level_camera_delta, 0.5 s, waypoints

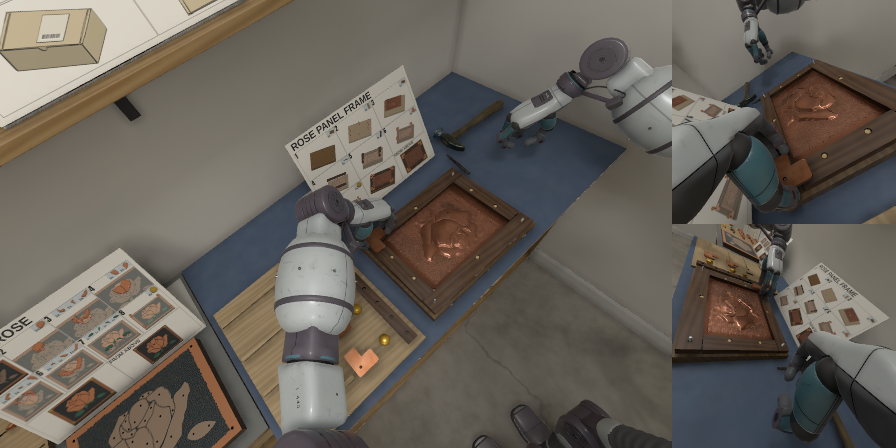R 396 702 643, -1 100 0, -100 -1 1, 11, tips 24 36 133, 26 81 135, 8 54 93. L -14 748 422, 1 100 -2, -78 0 -63, 55, tips 21 -18 153, 30 -93 155, 6 -93 154. Base. Camera 1607, -14 84 53, 99 16 0

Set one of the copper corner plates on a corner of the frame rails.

R500500500500500500501t500500500i500500500m500500500 L500501500500500500503t500501500i500499500m500499500 B500500500
